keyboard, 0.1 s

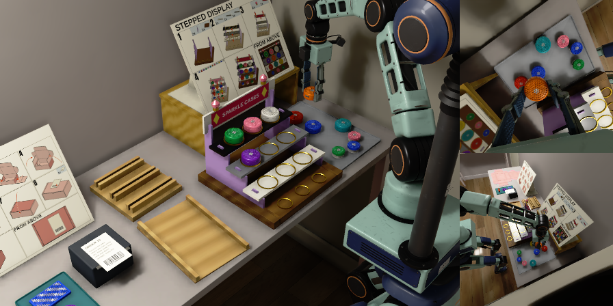R 256 1047 1702, 0 100 0, 48 0 -88, 54. Base. Camera 1206, -1 61 79, 100 1 0

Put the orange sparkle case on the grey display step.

> a1 r5 s14 e4 x4
